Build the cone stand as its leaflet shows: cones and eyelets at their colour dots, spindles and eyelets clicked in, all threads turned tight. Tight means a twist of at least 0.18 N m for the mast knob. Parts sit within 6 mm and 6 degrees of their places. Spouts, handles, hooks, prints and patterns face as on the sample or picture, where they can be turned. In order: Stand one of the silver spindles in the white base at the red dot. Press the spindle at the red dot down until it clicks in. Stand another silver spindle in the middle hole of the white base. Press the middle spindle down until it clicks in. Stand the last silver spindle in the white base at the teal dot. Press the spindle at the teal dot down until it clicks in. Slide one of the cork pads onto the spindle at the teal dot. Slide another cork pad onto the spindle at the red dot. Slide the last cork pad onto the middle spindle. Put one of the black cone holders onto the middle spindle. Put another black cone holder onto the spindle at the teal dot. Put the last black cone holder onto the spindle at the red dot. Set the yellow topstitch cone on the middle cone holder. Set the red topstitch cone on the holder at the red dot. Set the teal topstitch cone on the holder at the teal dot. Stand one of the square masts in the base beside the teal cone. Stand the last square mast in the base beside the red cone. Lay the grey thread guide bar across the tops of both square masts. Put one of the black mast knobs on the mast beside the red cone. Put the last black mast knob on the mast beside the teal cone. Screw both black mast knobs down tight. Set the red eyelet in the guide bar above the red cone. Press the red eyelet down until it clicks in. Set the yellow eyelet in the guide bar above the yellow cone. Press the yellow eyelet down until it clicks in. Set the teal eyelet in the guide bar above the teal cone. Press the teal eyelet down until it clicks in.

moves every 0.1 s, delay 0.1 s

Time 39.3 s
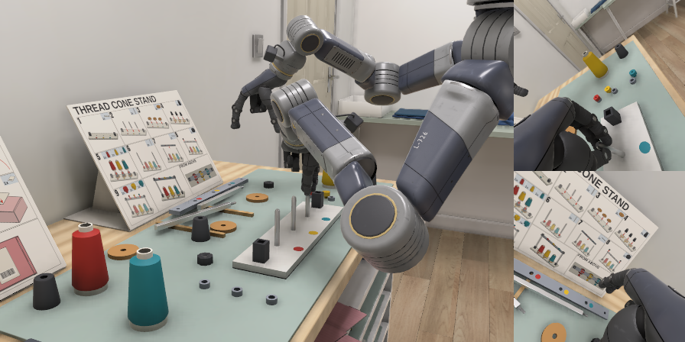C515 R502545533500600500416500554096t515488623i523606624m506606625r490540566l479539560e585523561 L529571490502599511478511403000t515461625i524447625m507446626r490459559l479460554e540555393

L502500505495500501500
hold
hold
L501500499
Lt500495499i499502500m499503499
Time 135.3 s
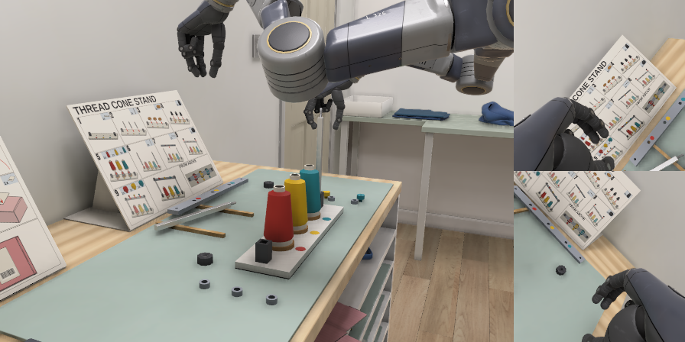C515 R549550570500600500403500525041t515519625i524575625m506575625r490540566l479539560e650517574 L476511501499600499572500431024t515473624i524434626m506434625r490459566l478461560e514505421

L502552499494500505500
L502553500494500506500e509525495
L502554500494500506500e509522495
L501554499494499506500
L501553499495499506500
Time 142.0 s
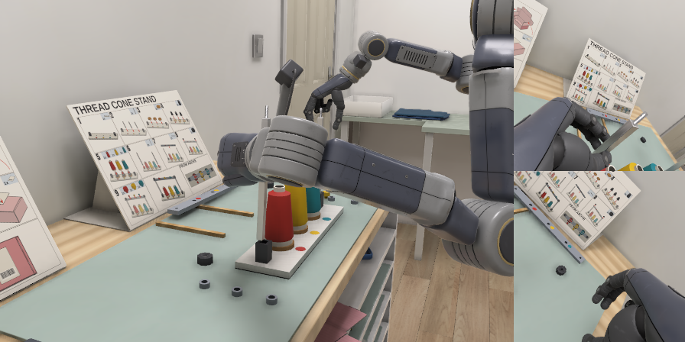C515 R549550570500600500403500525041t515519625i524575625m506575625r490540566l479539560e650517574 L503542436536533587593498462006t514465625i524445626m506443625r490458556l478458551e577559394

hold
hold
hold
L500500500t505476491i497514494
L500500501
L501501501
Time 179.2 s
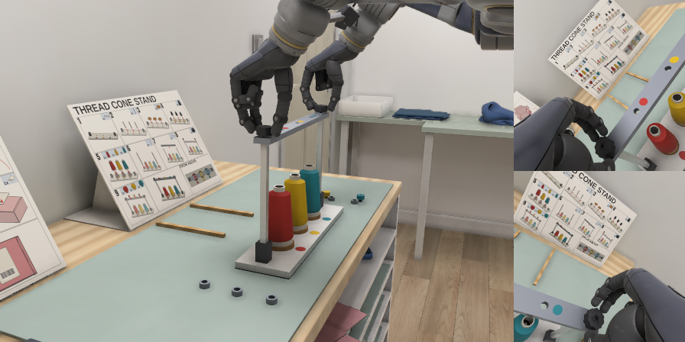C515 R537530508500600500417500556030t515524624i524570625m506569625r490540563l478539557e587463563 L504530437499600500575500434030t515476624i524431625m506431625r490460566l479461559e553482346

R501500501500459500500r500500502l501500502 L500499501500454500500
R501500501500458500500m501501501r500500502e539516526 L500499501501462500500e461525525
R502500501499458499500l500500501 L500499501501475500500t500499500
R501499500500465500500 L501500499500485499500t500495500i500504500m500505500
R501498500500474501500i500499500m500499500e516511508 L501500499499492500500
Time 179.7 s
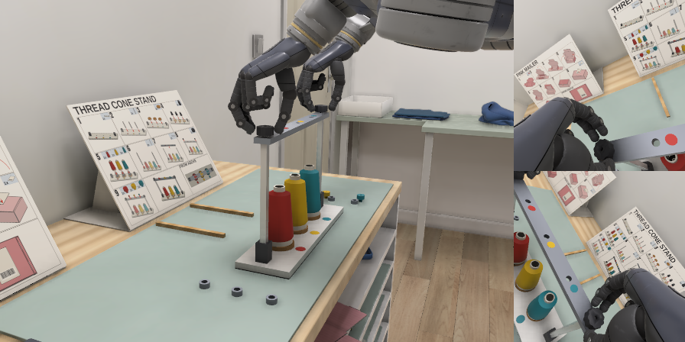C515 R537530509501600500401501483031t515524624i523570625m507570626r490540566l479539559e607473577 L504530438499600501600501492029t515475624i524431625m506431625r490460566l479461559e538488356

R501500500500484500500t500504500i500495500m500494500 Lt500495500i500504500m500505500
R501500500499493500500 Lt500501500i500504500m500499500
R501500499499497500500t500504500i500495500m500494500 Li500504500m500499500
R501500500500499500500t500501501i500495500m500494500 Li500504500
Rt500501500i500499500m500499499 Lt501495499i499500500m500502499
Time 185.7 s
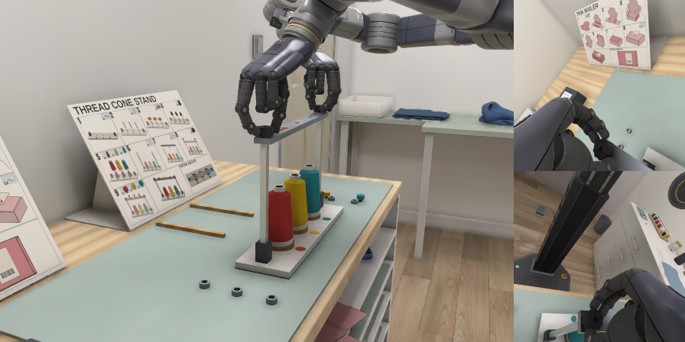C515 R536530508500600500561500421022t515526624i524564625m507563625r490540566l479539560e582491563 L503530438499600500584501554024t515473625i524436625m506433625r490460566l478461559e523476375

R503500500500523500500t501512497i499494498m500496498r500500497l501500497e516500515 L501499500500520500500t501491498e514496480
R503500500500543500500t501512497i499493498m499495498r500500497 L501500500500539500500t500491497i499505498m500506498r500500497l501500497
R503499500500552500500t502512497i499492498m499494498r500500497l501501497e541504529 L503499500500547500500t500490497i499506498r500500497e539509455
R502499500500554501500t502514496m499493497r500500497 L503499500500548500500t500488496i499507498m500507497r500500497l500500498
R501500500500552501500t503516495i499491497m500493497r500500497l500500498e540492522 L501499500500547501500t500485496r500500497l500500498e544517463
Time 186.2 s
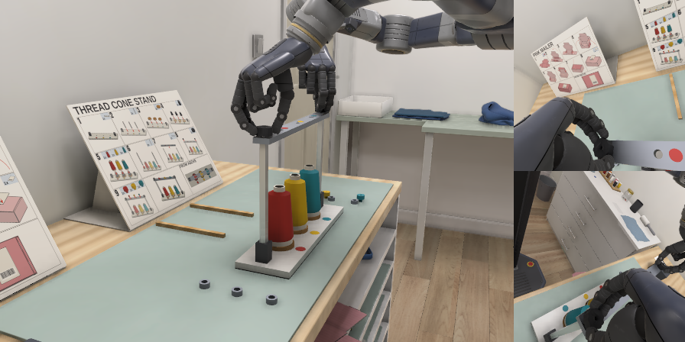C515 R537530508500600501512501401020t514528624i524564625m506563625r490540562l480539556e594492572 L504530438500600500600500509021t516471624i524435625m506434625r491460562l479461556e533477361

R500500501499550501500t503517495r500500497l500500498 L501499500501545501500t500484495i499507498m500507497l500500498e542510471
R500499501499546501500l500500498e530470512 L501499500501541500500r499499497l500499498
R501499501499542500500r500501498l500501498e521459505 L501499500501538500500l500499498
R502499500499540500500e511462499 L501499500501536501500
R502499500500538500500e501483498 L500499499500535501500
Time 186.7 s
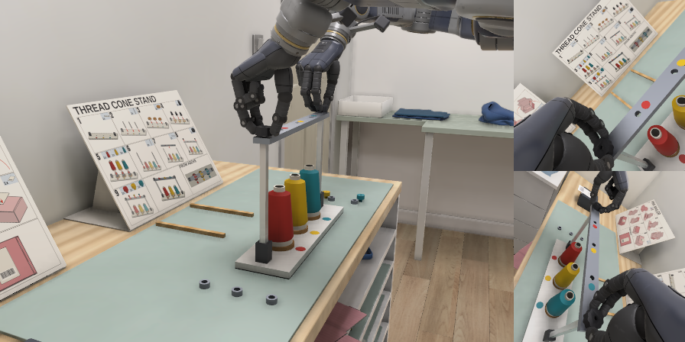C515 R537530509500600500429500430019t514529624i524564625m506563625r491540558l479540552e612479579 L504530438500600500575500434021t516471624i524436625m506435625r490460558l479460552e552484347

R501500500500537500500r499501499l500501499e490503497 L500499499500534501500r500498499l500499499
R501499500499539500500e481512495 L501499500500534500500t500487497i499506499m500506498
R501499501500542500500 L502499500499537500500t499490498i499505499m500505499l500499499
R501500500500545500500t504516495r500502499 L502499500499540501500r500499499
R501500500500549500500 L501499499500543501500
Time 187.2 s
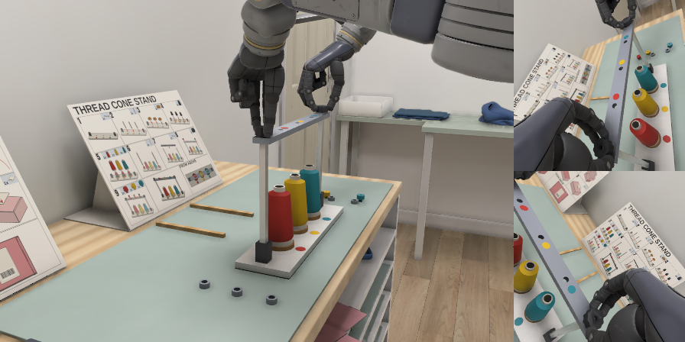C515 R537530509500600500400500504019t514529624i524564625m506562625r490541557l478541551e606476577 L504530437500600500511500401021t515471624i524435625m506434625r490458556l478458551e549494349

R502499500500552500500e450485464 L501500499500546500500t500489497e466504523
R502499500501554500500 L501500499499548500500t500487496i499506498m499506497e465490526
R502500500501555499500e457482454 L501499500499548501500t500486496i499507498m499507497
R502500500500555499500e468474454 L501499500500548501500t500484495m500508497e467490533
R503499500500554500500t502514497m500494498e476477457 L501499500500548500500t500487496m500506498e470475533
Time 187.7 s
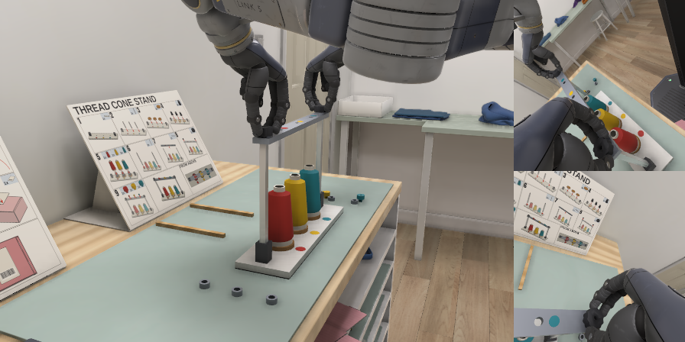C515 R537530508500600500449500586019t515529624i524564625m506562625r490543556l478541551e581468559 L504530437499600501430500429021t515471624i524436625m506435625r490457556l478458551e532494362

R503499500500554499500t501506499i499496499m500498499e482482463 L501499500499548501500t500495499i500503499m500503499e475456534
R502499500500553499500t500499500i500501500m500501500e488483467 L501499501499547501500t500501500i500499500m500499500e479450535
R502499500500536500500t500499500i500502500m500502500e493488478 L501499501500532500500t500502500i500498500m500498500e488466526
R501499499t500497500i500503500m500503500 L500499501500511500500t500503500i500497500m500497500
R502499499500485500500i500503500m500503500 L501499500500486501500i500497500m500497500
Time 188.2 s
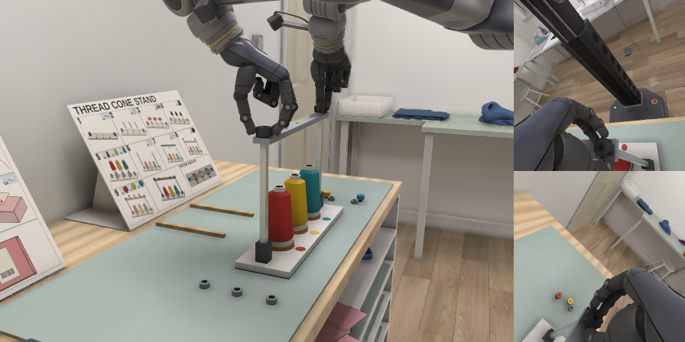C515 R537530508500600500529500596023t514527624i524566625m506564625r490543556l478541551e572457541 L503530437500600500400500495025t516473624i524433625m506433625r490457556l478458551e521476378

R502500500500462500500t501498500e508502516 L502500499500466501500m500499500e514501477
R502499500500452500500i500502500m500503500r500499502l500499502e513505526 L503500499500456500500t500502500i500499500r500501501l500501501
R502500501500450500500r500497504l500498505e518506531 L503499501501454500500r500501502
R502500502500450500500 L502498502501454500500m500499500r500502506l501502505
R502500502500450500500m500501500r500498503l501499503e528514541 L501498501501454500500r500501504l501501504
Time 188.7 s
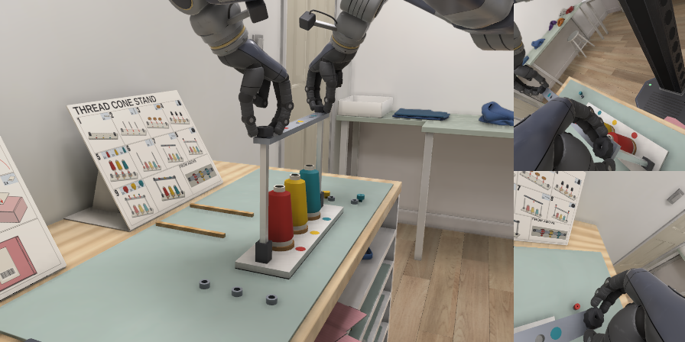C515 R537530508500600500456500590029t515525624i524569625m506569625r490541559l478540554e578458550 L504530437499600500426500432029t515476624i524431625m506431625r490458557l478459552e530475366

R501499501500450500500r500500502l501500504 L501499501500454500500i500499500m501499500
R501500501499450500500r500500502 L502500501500454500500r500500502l500500502
R502500501499451500500r500500502l500500502e544527540 L502500500501455500500
R502499501500452500500r500500502l500500501 L502499500501456500500r500500502l500500502e530492484
R501499501500455501500r500500502l500500501 L502499501500458500500r500500502l500500502e523502487
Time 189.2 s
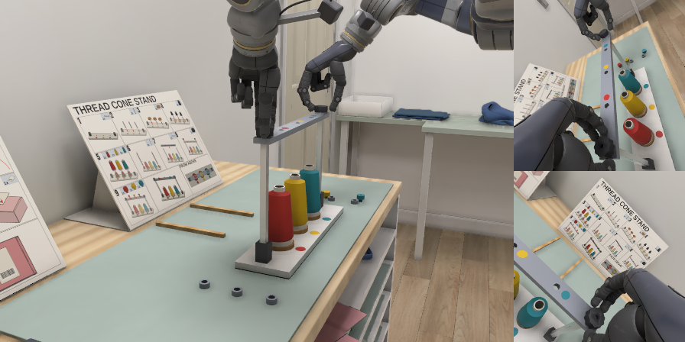C515 R537530508501600500403501526030t515525624i524569625m506569625r490540562l479539558e598467572 L504530437500600500496500400031t515476624i524430625m507430625r490459562l478460556e548470351

R500500501499458501500r500500502 L501499502501461501500r500500502e516502492
R500500501499460500500r500500502e520528512 L501499501501463500500r500500502l500500502e509500496
R500500501500461500500 L501499501501464500500r500500502e501503499
R500501501500461500500 L501500501500464500500e492511501
R500500500500459500500e491523498 L500500501500463500500l501501500e481522504
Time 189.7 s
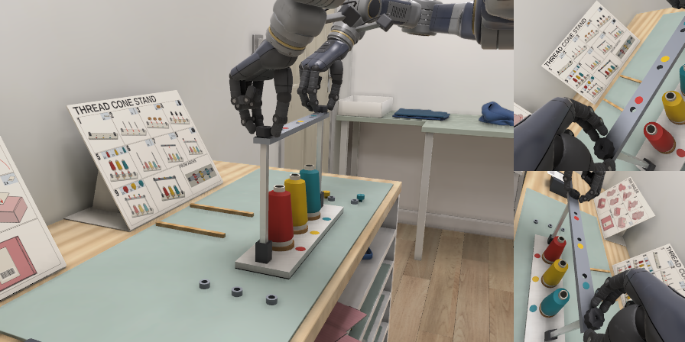C515 R537530509500600500418500443030t515524624i524569625m506569625r490540565l479539559e613480580 L504530437499600500569500428031t515476624i524430625m507430625r490459566l478460559e555470347

R500500499500456500500 L499499500500460500500e471518511
R500500499500453500500 L499499499500457500500
R501500500500451500500e466516484 L500499500500455500500
R501500500500450501500 L500499501500454500500e452495540
R501500500500450501500 L500499500500453500500
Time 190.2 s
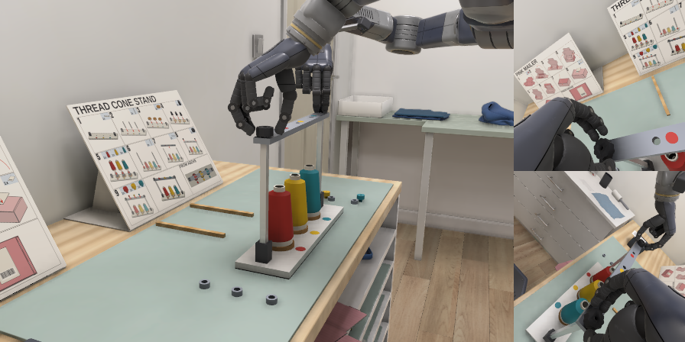C515 R537530509500600500491500400030t515524624i524569625m506569625r490540566l479539559e601492576 L504530438500600501600500498031t515476624i524430625m507430625r490459566l479461559e540473356

R501499499501456500500e463497475 L501500500499458500500
R501499499501468500500 L501499499499470500500
R502499499500481500500t500504500i500495500m500495500 L502499499499481500500t500495500i500504500m500505500
R503499500500491500500 L503500499499491499500
R502500501501497501500t500504500i499495500m500495500 L502500500500497499500i500504500m500505500
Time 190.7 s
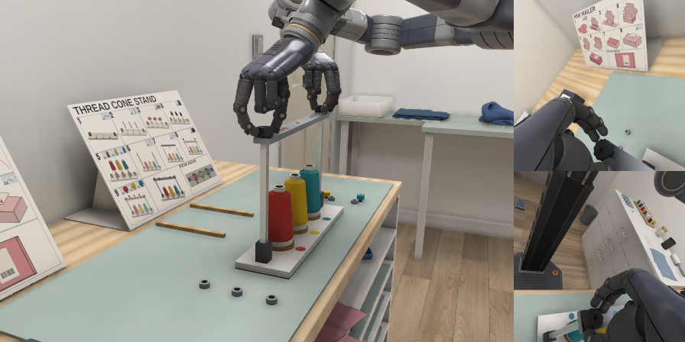C515 R536530508501600499550499413025t515526624i524567625m506567625r490540566l479539559e585492566 L503530438499600500585501553026t515474624i524432625m507433625r490459566l479461559e524474374

Rt500499500i499500500m500495500 L501499500500499500500t500501500i500504500
R501500500m500495500 Li500504500m499500500
Rt500506499i500497499m500499499 L501500501i500505500
Rt501513497i500494498m500498498r500501498l500500498 Li500505500m500499500
R502500500500510500500t501510498i500496499m500499499r500500497l501500497e507500506 L501499500500509500500i500503500
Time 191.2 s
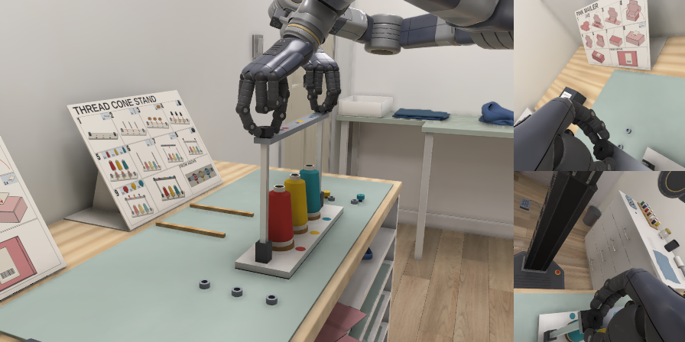C515 R536530508500600500551500414022t515527624i524565625m507563625r490540565l479539559e585492566 L503530438499600500584501554023t515474624i524438625m506434625r490459566l479461559e524474375

R502499499500531500500t501509498i499495499m500497499r500500497 L501499500500528500500t500494499i499501499m500503499
R502499499500546500500t501510498i499494499m499496499r500500497l501501497e536502526 L502499500500543500500t500490498i499502499m500505499r500500497l500500498
R502499500500551500500t502512497m499495498r500500497 L503499500500548500500t500489498i499503499m500505499l501500497
R502499501500552501500t502514496i499493498m499494498r500500497l500500498e540493522 L502499499500548501500t500489497i499504498m500505498r500500497e545517459
R501500501499550501500t503516495i499492497m500493497r500500497l500500498 L501499499500546501500t500488497i499505498m500506497r500500497l501499497e543514467
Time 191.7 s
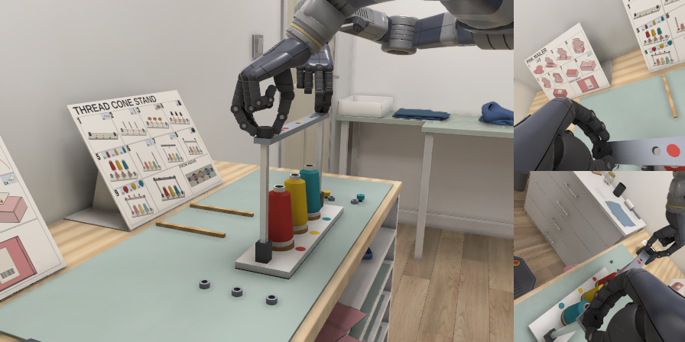C515 R537530508501600501493501400020t514528624i524564625m506563625r490540561l479540555e598492574 L504530438500600500600500502020t516472624i524439625m506435626r490460564l479461557e535477359

R501499501499547501500i499491497l500500498e530472512 L501499500500544501500t500486496i499506498m500508497e538510474
R501499501500543501500r500501498l500501498e522459506 L501499500501540501500t500485496i499507498r500500497l500500498
R501499500500540500500l500501498 L501499499501537500500r500500497l500500498
R501499500500538500500e503470497 L500499499500536500500l500500498
R501499500500538500500r499501499l500501499e492496497 L500499499500535500500m499509497r499499497l500499498
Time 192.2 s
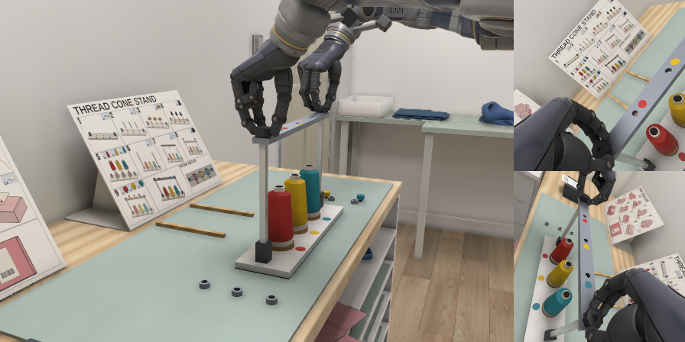C515 R537530509500600501416501446019t515529624i524564625m506563625r491541557l479541552e613476579 L504530438500600500567500425018t516471624i524440625m506435625r491460559l479460553e552484346

R502499500500538500500e482516497 L501499500500535500500
R501499501499541501500 L501499500500537500500
R501499501500544501500r500502499 L501499500500540500500m500509496r500499499l500499499
R501499500500547500500 L502499499500543501500
R501499499500550500500 L501499499500545501500e469507522
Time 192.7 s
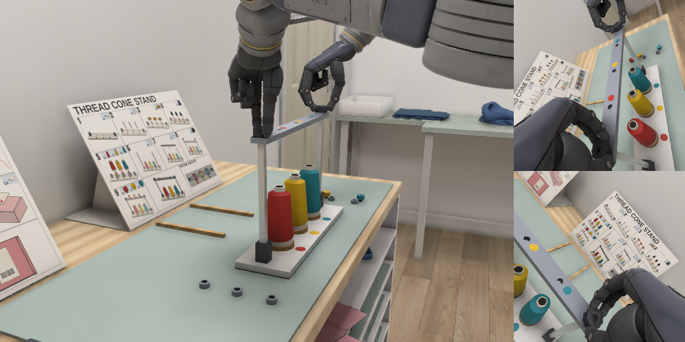C515 R537530509500600500402500520019t515529624i524564625m506563625r490543556l478542551e602475575 L504530437500600500502500400018t516471624i524441625m506435625r490458557l478459551e547495350

R502499499500552500500 L501499500500547500500t499485495i499505498r500498499l500499500e465496526
R502499500500553499500e458483457 L501499500499549500500e464488528
R502500500500553499500e468473456 L501499500499549501500
R502499500501553499500e475473457 L501499501499548501500e468482533
R503498500501543499500e484479466 L501498501499539500500e476477527
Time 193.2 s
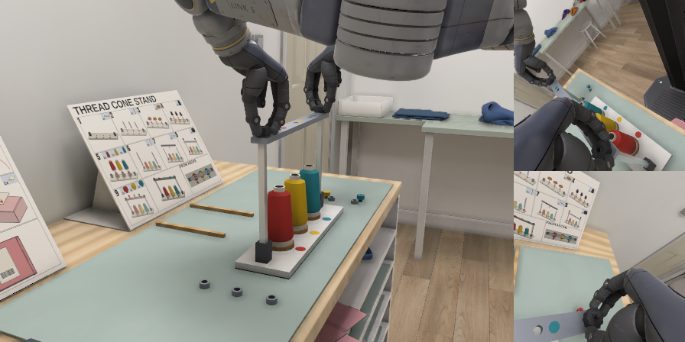C515 R537530508500600500462500593019t515529624i524564625m506563625r490543556l478542551e579466556 L504530437500600501423500437018t516471624i524441624m506435625r490457556l478458551e531494364

R502499500500522500500 L501498500499520500500e488492515
Le496509506
R503498500500507500500t502510498i498494499m500496499e497499496 L502498501499507501500t499491498i499503499m500506498
R502499500500526500500t500502500i500499500m500499500e493494486 L502499501499525501500t500498500i500501500m500502500e487490519
R501500500500537500500t500499500i500501500m500501500e492491480 L501500500499534501500t500501500i500499500m500499500e485476524
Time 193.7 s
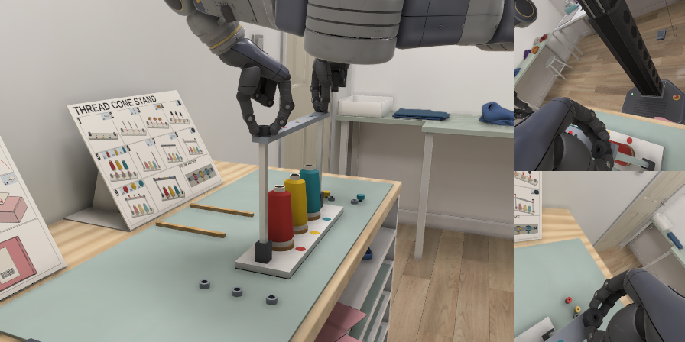C515 R538530508500600500500500600020t515529624i524565625m506563625r490543556l478542551e574461546 L504530437499600501405500468018t515471624i523440625m506435625r490457556l478458551e524491372

R500500499500524500500t500498500i500502500m500502500 L499499500500522500500t500502500i500497500m500498500
R501499499500502500500t500497500i500503500m500503500 L500499501500501500500t500503500i500496500m500496500e499494502
R502499500499476500500 L502499501500475500500t500503500i500497500m500497500e510500484
R502499501499457500500e512500520 L503499500500456500500i500498500
R503500501500450500500m500502500r500499501l500499501e516505528 L503499499500449500500
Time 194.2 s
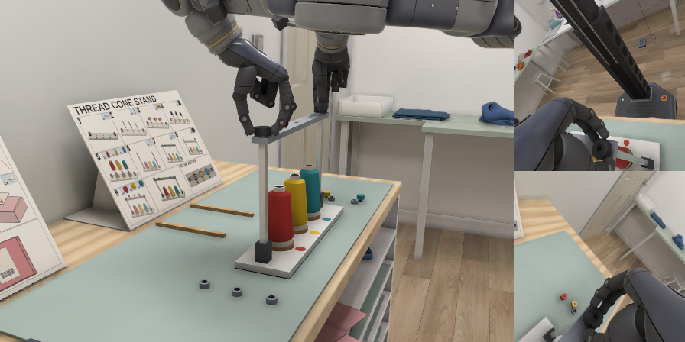C515 R537530508500600500505500600027t515525624i524568626m506567625r490543556l478542551e573457542 L503530437499600500405499469027t516475624i524436625m506430626r490457556l478458551e522484375

R502499501500450500500i500501500r500499502 L502499500500449500500i500497500r500501502l500501501e531502464
R501499501500450500500m500502500r500497504l501497503e524512538 L502499501501449500500t499500500i500496501r500503504l501502505
R501500502500450500500r500498506l501499505 L502499501501449500500r500501505l500501503
R502500502500450500500i499500500r500500504l500500504e535525545 L502499501501449500500t499500500i500498500m501500500r500501503l501501505e538492472
R502500501500451500500t500499500i499500500r500500502l500500502 L502499501501449500500r500500502l501501504
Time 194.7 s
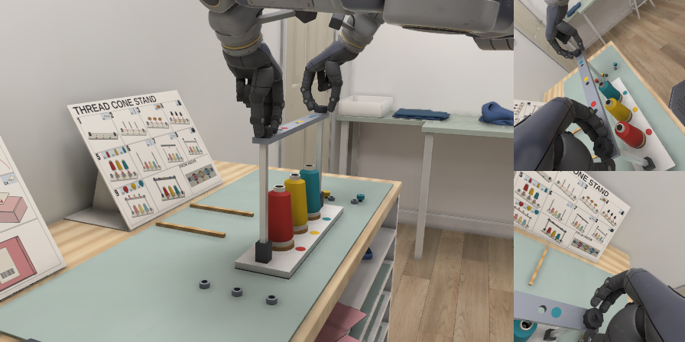C515 R537530508501600500421500561029t515525624i524569626m506569625r490540561l479540555e586461560 L504530437500600500472500404030t515476624i524431626m506430626r490459560l478460555e539485355

R501500501499453501500r500500502l500500502 L502499501500451501500i500499500r500500502e533472484
R501500501499455501500 L502499501500454501500r500500502l500500502
R501499501500459500500r500500502l500500502 L502499501501459500500r500500502e517470498
R500500501500463500500r500500502 L501499502501463500500r500500502l500500501e507486499
R500500500499465500500r500500502 L500500501501464500500r500500502e497499502
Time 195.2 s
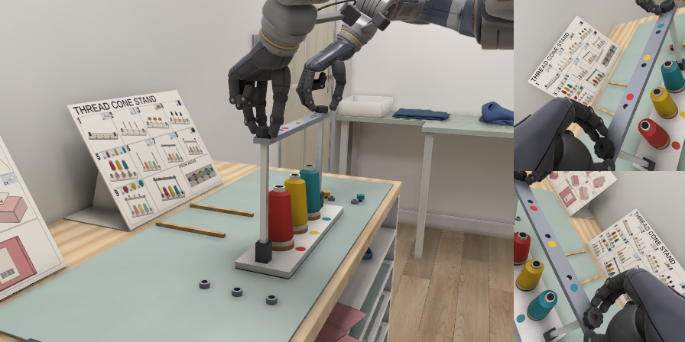C515 R537530508500600501402500481030t514524624i524569626m506569625r490540564l478540558e607473577 L504530437499600499555500416030t515476624i524430626m507430626r490459563l478460559e555470347

R500500500500465500500l501500501 L500499501501464500500e488510503
R500500500500464500500 L500499500501463500500r500501501e478522506
R501500500500462500500e492541499 L500499500500460500500r500501501e465528513
R501500500500456500500 L500499501500455500500e453518527
R501501501500451500500 L500500501500450500500
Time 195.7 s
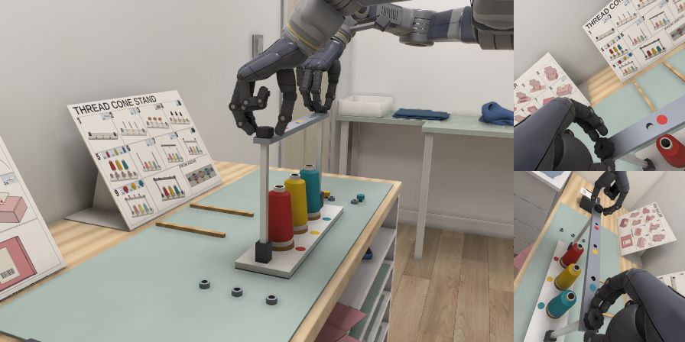C515 R537530508500600500437500423030t514524624i524569626m506569625r490540566l479539559e611487580 L504530437500600501596500473030t515476624i524430626m507430626r490460566l479461559e547478350

R500500500500449500500 L500500501500448500500
R501499499500454501500 L500499500499453500500e457490548
R501499499500467501500 L501499499499466500500
R502499499501480500500t501505500i500495500m500495500 L502499499499480500500t500495500i500505500m500506500
R502499499501490500500 L503499499500490499500
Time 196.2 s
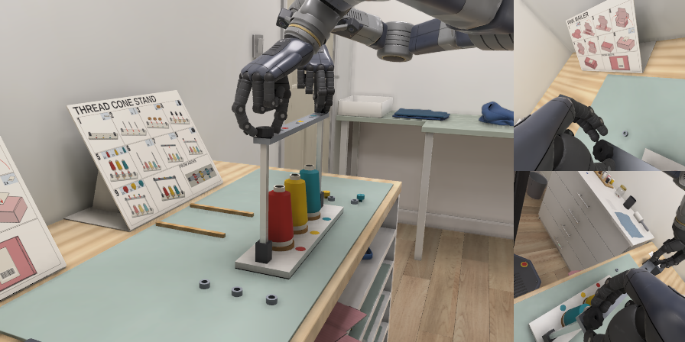C515 R536530508500600499509499400030t514524624i524569626m506569625r490541566l479539559e595496573 L503530438499600501587501549030t515475624i524430626m507430626r490460566l479461559e525476372

R502499500t500505500i500494500m500495500 L502499499500496499500t500495500i500506500m500506500
Rt500499500i500494500m500499500 L501500500t500501500i500506500m500501499
R501500500500500500500t500505499i500497499m500497499 Li500506500
Rt501513497i499496498m500495498r500500497l500500498 Li500506500
R501500500t501513497i499498498 Lt500495499i500501499m500502499
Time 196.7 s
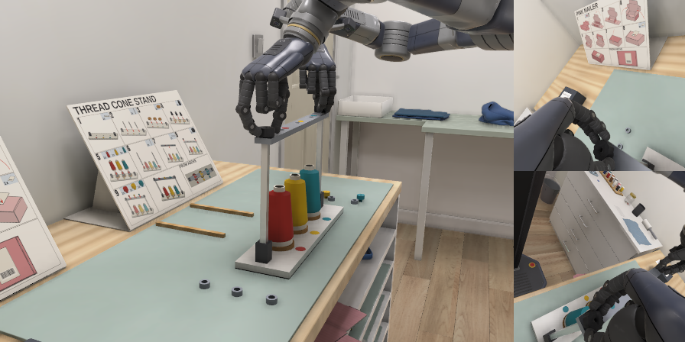C515 R537530508500600500515500401022t515527625i524563626m507565625r490541566l479539559e593496571 L504530438499600501584500554022t515475625i524439626m507435625r490460566l479461559e523476375

Rt501510497i499496499r500500497l501500497 Lt501490498i499502499m500504499r500500499l500500499
R502500500500504500500t501511497i499495499m499494498r500500497 L501499500500501500500t501487497i499503498m499505499r500500497l501500497
R502500500500522500500r500500497l501500498e519498512 L501499501500506500500t501487497i499506498m499506498
R502500500501542501500i499494498r500500497l500500498 L500499501500514500500i499506498r500500497l501499497
R503500500501551501500t501512496m500494497r500500497l500500498e537491519 L501499501500525500500m500507498r500500497e517498478
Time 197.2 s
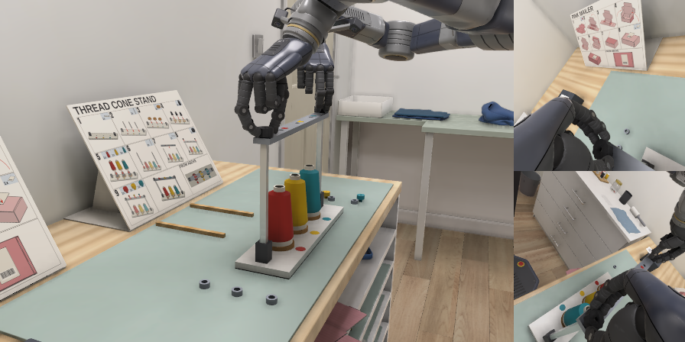C515 R537530508500600500492500400021t515529624i524564625m506565625r490540561l479540555e597496573 L503530438500600500588500548019t515472624i524440625m506435625r490460563l479460557e524476374

R502499499500551501500t502514496i499493498m500493497l500500498e534481517 L502499500500533501500r500500497l500500498
R501499499499547500500t502516495m500492497r500501497l500501498e526469512 L502499499500538501500t501488497r500500497l500500498
R501500499499543500500i499493498l500501498 L501499499500541500500l500500498
R501500499500541500500 L501499500500541500500t500486496i499506498m500507497r500499497l500499498e539509467
R501499500500540500500r499501499l500501499e493484496 L502499500500540500500t500485496i498507498l500499498e536507474
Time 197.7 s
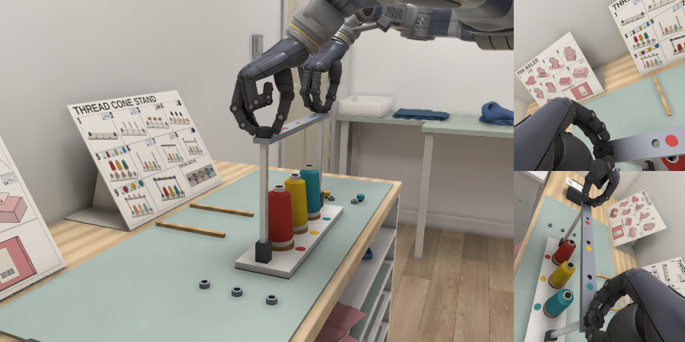C515 R537530508500600500417500444020t515529624i524564625m506564625r491541557l479541552e612483580 L504530438500600500599500483019t516472624i524440625m506436625r491460559l479460553e538479357

R501499500499539500500 L502499500500540501500t500483495i498508497m500508496
R500499500499540500500 L502499500501540500500m500508497r499499499l500499499
R501500500500540500500r500502499 L502499500501540500500t499483495e513520492
R501499500500541500500 L502499499500542501500r499499499
R501499500500543500500 L502499499500543501500e493516505
